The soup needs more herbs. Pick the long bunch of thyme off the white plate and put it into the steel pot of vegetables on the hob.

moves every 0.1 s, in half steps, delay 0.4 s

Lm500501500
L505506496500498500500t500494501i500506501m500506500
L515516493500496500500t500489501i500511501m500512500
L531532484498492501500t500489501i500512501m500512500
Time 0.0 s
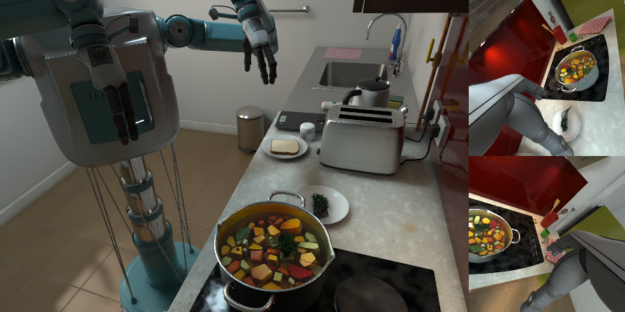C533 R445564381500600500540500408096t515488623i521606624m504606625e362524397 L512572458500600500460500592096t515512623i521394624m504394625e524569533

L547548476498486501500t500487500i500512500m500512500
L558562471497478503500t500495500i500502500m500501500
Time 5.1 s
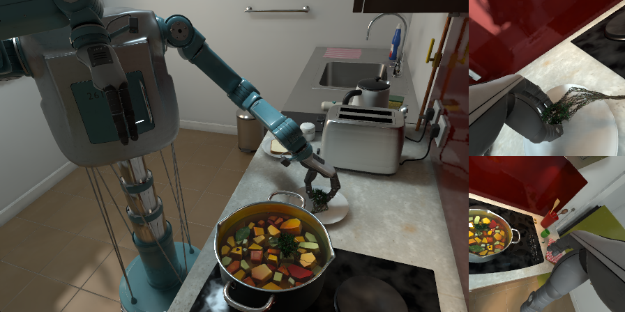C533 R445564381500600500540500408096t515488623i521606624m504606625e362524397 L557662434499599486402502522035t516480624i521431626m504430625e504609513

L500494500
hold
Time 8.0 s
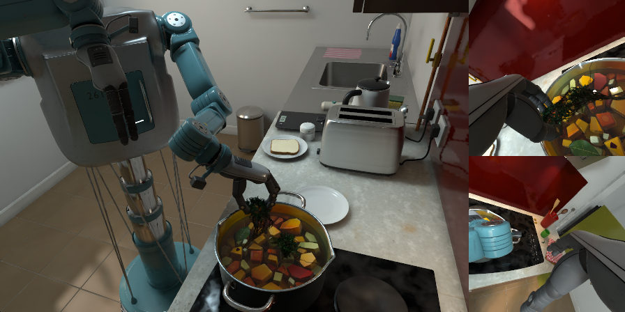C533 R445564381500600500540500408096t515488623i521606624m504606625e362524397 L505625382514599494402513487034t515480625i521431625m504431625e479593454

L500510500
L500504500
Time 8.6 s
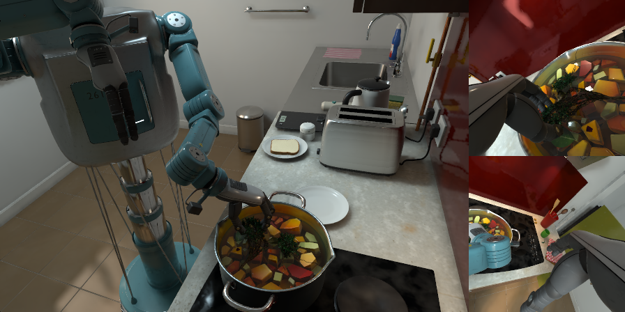C533 R445564381500600500540500408096t515488623i521606624m504606625e362524397 L503636380514599494402513487034t515480625i521431625m504431625e474594453

L500494500t500499500i500501500m500501500
L500484500t500501500i500499500m500499500
L501472502t500502500i500498500m500498500e512494498
L501452504t500502500i500497500m500497500e518490498
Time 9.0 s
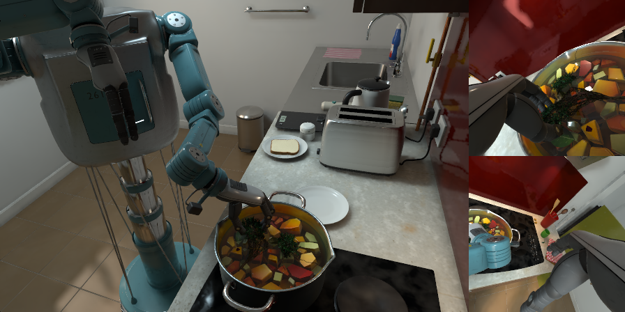C533 R445564381500600500540500408096t515488623i521606624m504606625e362524397 L503636380514599494402513487034t515480625i521431625m504431625e474595453

L501434508t500503500i500497500m500497500e521488500
L502422518t500507500i500490500m500491500
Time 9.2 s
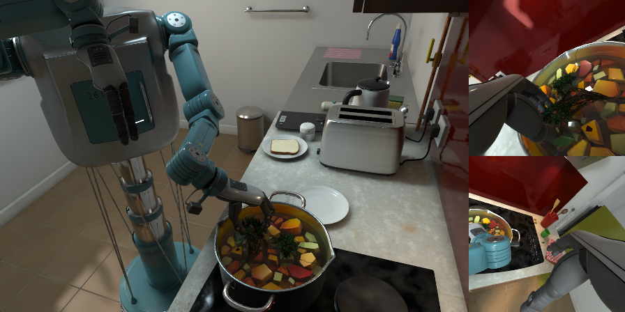C533 R445564381500600500540500408096t515488623i521606624m504606625e362524397 L503636380514599494402513487035t515481625i521431626m504430625e474595453

L500418525t500512500i500485500m500486500e509500503
L500420532499500498500t500515500i500482500m500482500e461526502
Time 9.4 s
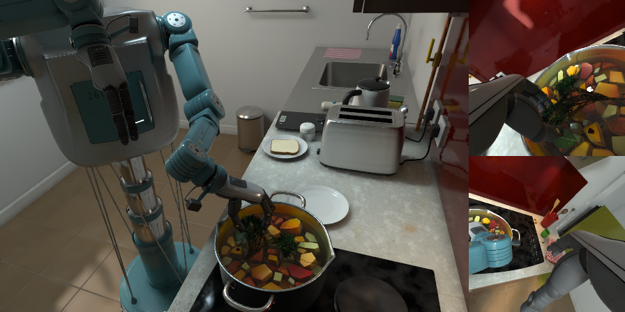C533 R445564381500600500540500408096t515488623i521606624m504606625e362524397 L503634380514599493402513487036t515482625i521431625m504430625e475594453

L499428542t500517500i500482500m500482500e423540502
L501436556502498499500t500517498i500485500m500482499e416536502
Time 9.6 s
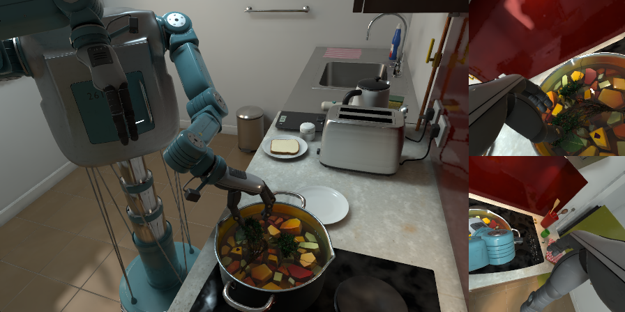C533 R445564381500600500540500408096t515488623i521606624m504606625e362524397 L503627381514599493402513487040t515483625i521428626m504428625e477593453

L504442566t500514498i500485499m500484500e428528504
L506454570e441522506
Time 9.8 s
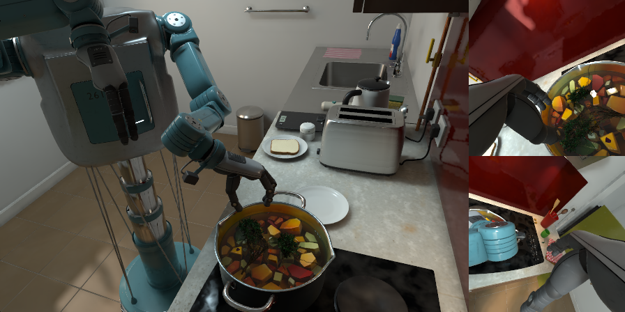C533 R445564381500600500540500408096t515488623i521606624m504606625e362524397 L503618383514599493402513488053t515488625i521421626m504421626e479593454

L503470556m500495500e460516507
L501482537e476508504
